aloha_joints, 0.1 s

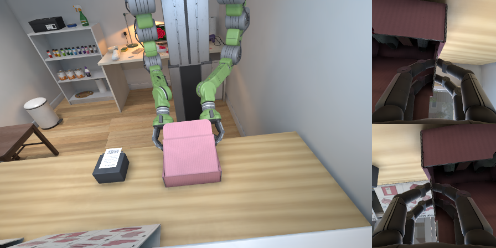R joints -11 -33 20 101 -7 -41 -54, 490 -164 121, 81 -2 -58, 7 100 6, 0, tips 19 -10 144, 18 3 142, -18 7 144, -18 -6 143. L joints -36 -38 44 78 -29 -52 -16, 492 50 123, 82 0 -58, -4 100 -6, 0, tips 19 10 145, 18 -4 142, -18 -7 145, -18 6 143. Torso joints 779. Base. Camera 1017 -51 683, -77 -1 -64, 6 99 -9
[-0.622, -0.656, 0.776, 1.367, -0.502, -0.912, -0.285, 0.00, 0.019, 0.010, 0.145, 0.018, -0.004, 0.142, -0.018, -0.007, 0.145, -0.018, 0.006, 0.143, -0.190, -0.579, 0.352, 1.768, -0.117, -0.724, -0.934, 0.00, 0.019, -0.010, 0.144, 0.018, 0.003, 0.142, -0.018, 0.007, 0.144, -0.018, -0.006, 0.143, 0.779, 0.000, 0.000, 0.000]

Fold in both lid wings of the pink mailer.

[-0.658, -0.623, 0.657, 1.359, -0.764, -0.800, -0.110, 0.00, 0.019, 0.006, 0.143, 0.018, 0.001, 0.139, -0.018, -0.001, 0.142, -0.018, 0.000, 0.140, -0.199, -0.567, 0.253, 1.732, -0.369, -0.465, -0.844, 0.00, 0.019, -0.005, 0.142, 0.018, -0.003, 0.140, -0.018, 0.000, 0.141, -0.018, 0.001, 0.140, 0.780, 0.000, 0.000, 0.000]
